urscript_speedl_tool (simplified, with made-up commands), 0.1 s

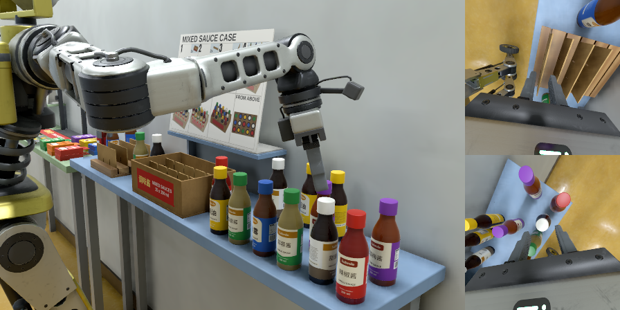R 147 203 696, 26 97 -3, -12 0 -99, 50. L -427 261 1412, 0 100 0, 78 0 62, 26. Base. Camera 390, 0 23 97, 100 0 0

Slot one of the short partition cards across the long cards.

right: speedl(in_tool([0.000, 0.000, 0.000, 0.00, 0.00, 0.00]), a=5)
right: rq_move(140)
left: speedl(in_tool([0.002, 0.006, 0.042, 0.00, 0.00, 0.00]), a=5)
left: rq_move(195)
set_base([0.000, 0.000, 0.00])
